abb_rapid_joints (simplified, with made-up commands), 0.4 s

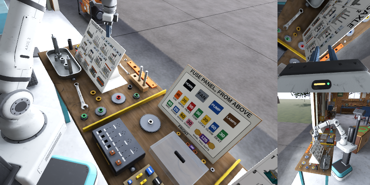R joints 19 28 83 1 69 65, 612 -188 302, 1 1 -100, 100 10 1, 28. Torso joints 578. Base. Camera -259 -441 774, 70 2 -71, 16 -98 13
MoveAbsJ [19.2,28.3,82.6,1.0,69.0,64.9], v10, fine, tool0;
g_MoveTo 28.3;
Set_torso [577.6];
Set_base [0.0,0.0,0.0];

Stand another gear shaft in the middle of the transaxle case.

MoveAbsJ [30.5,33.7,74.9,0.5,71.5,66.7], v400, fine, tool0;
